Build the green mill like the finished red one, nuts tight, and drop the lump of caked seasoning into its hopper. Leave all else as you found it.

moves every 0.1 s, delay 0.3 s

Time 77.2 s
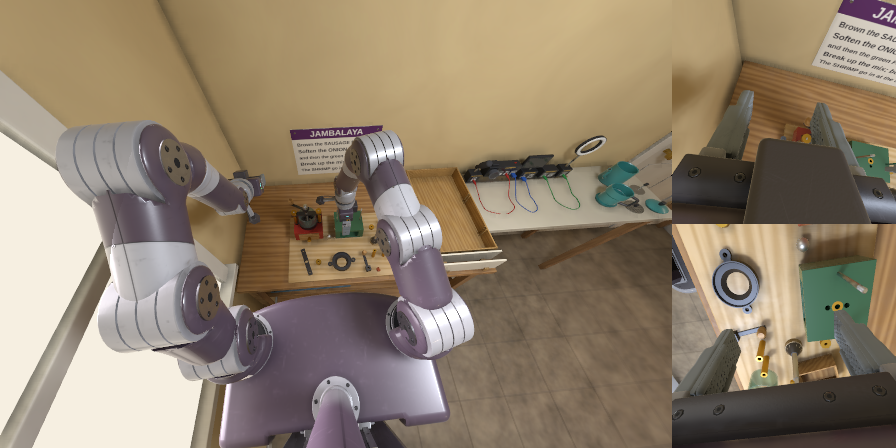C559 R511698366500600501488499599094e522581334 L434640375487558581599500516060e447546294

R499540472500498500500
R499536475500498500500
R499532478500498501500
R500524483
R501515488501499500500
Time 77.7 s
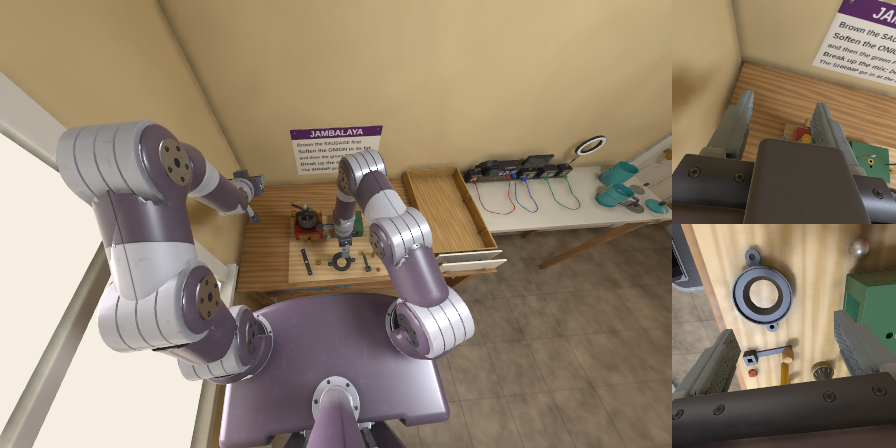C559 R511720351501600500484500599094e516596335 L434640375487558581599500516060e447546294

R501507494
hold
R500499499
hold
hold
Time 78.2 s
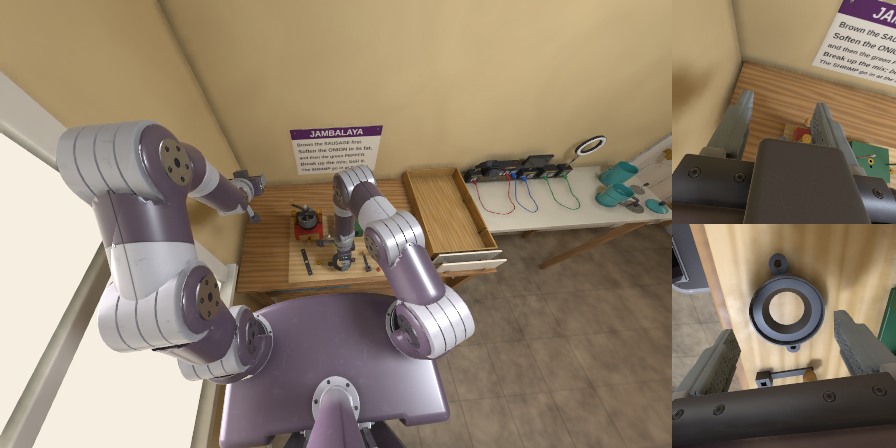C559 R510730345500600500482500598094e514603335 L434640375487558581599500516060e447546294

R501504499500500500500
R501509499
R500517500
R499522501
R500522500
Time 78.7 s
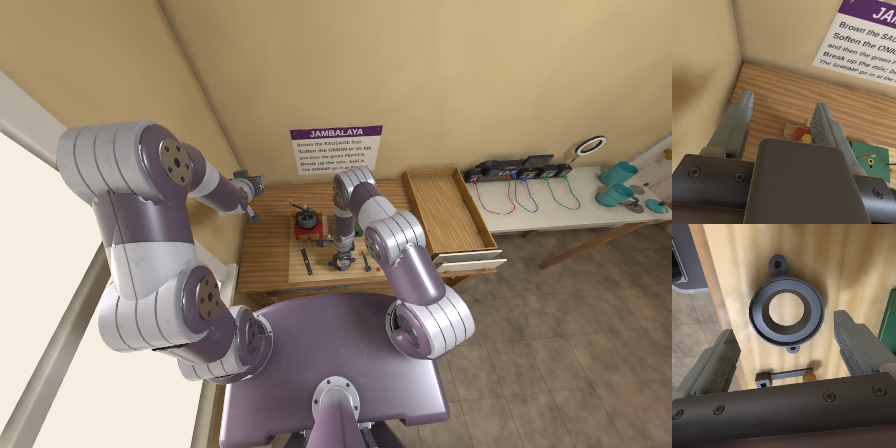C559 R510731345500600500482500598094e514605335 L434640375487558581599500516060e448546294

R500517500500500500500
R500511500
R500506499
hold
hold
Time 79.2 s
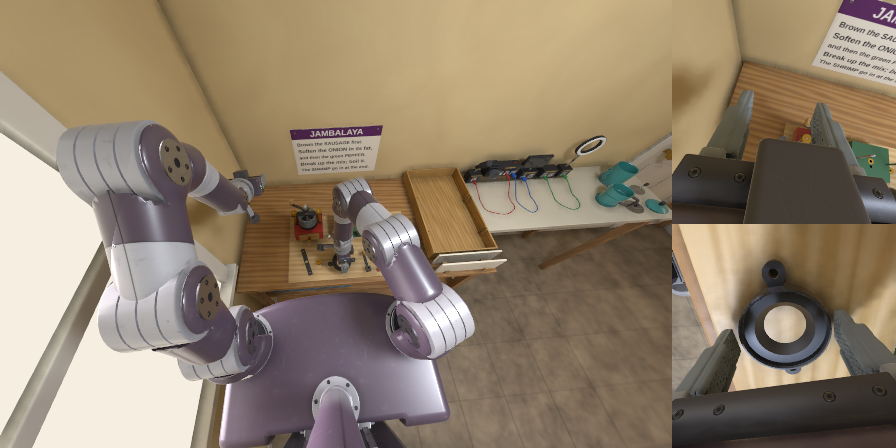C559 R510741346500600500482500598094e514615335 L434640375487558581599500516060e447546294

R501499499500500500476
hold
hold
hold
hold
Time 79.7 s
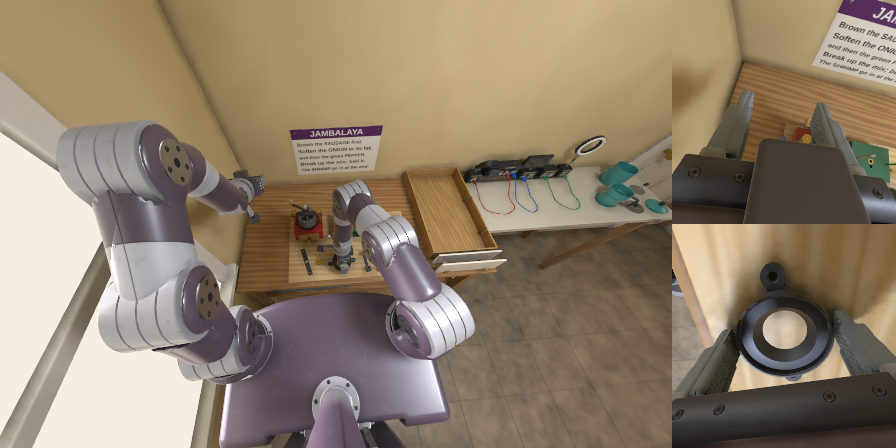C559 R510742346500600500482500598087e514616335 L434640375487558581599500516060e447546294

hold
R501493500
R501486501
R501475504500501500500
R502465508
R503458516500501500500
R504457521500502500500
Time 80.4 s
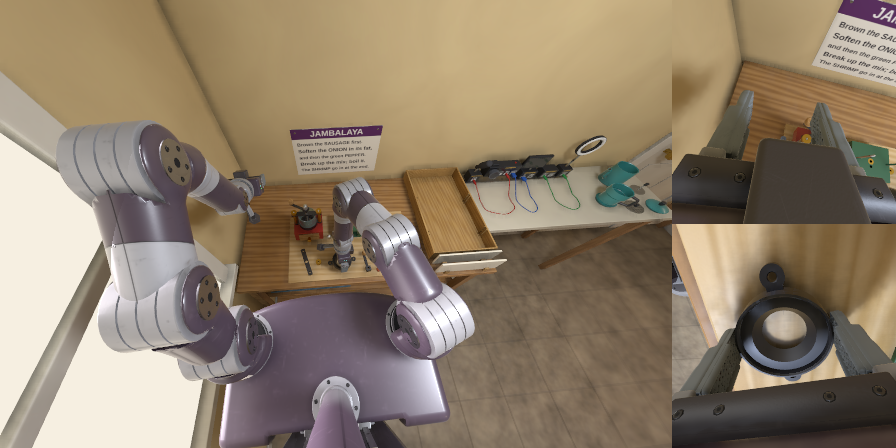C559 R510737346500600500482500598087e514611335 L434640375487558581599500516060e447546293

R505457526500503500500
R506458527500502500500
R506457528500502500500
R505458528500502500500
R505459529500502500500
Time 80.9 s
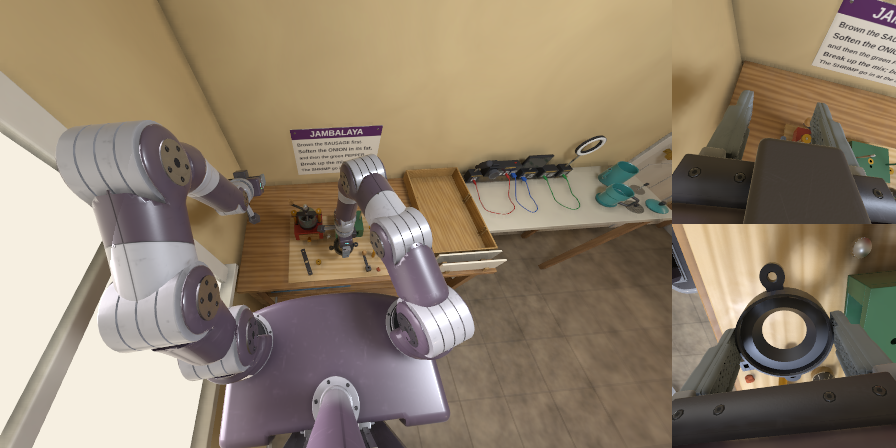C559 R512715358500600500486500599087e520592336 L434640375487558581599500516060e447546294

R506463530500502500500
R507471534501503500500
R508480539501503499500
R508491539
R507499536501501500500
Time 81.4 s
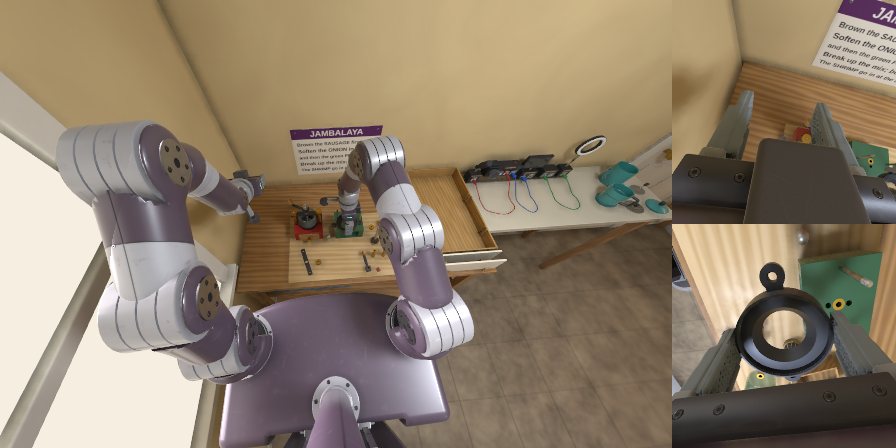C559 R515696374500600500490500599087e526582335 L434640375487558581599500516060e447546294

R505505526501501500500
R503507516501501500500
R502506506
R501503501
R500501498
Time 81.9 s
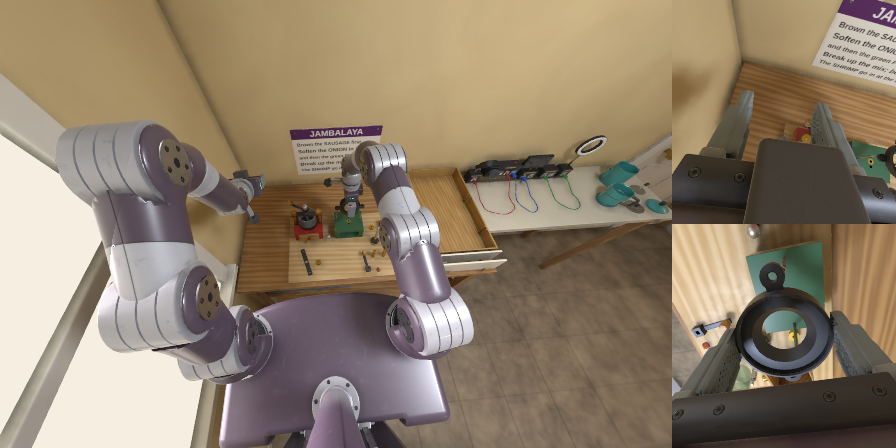C559 R518696390501600499492501600087e529592339 L434640375487558581599500516060e447546293

hold
hold
hold
R500500499
R500503499
R500505499
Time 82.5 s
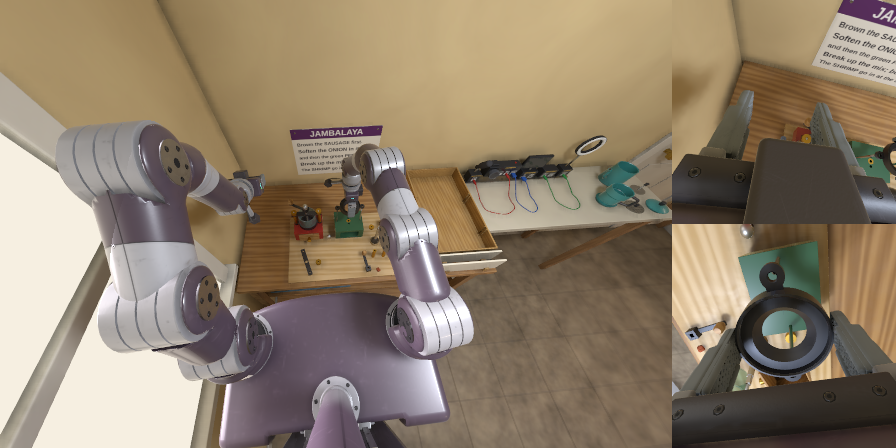C559 R518698391501600500492500600087e529594340 L434640375487558581599500516060e447546293

R501506499
R501505499
R500504499
R500503499
R500502498
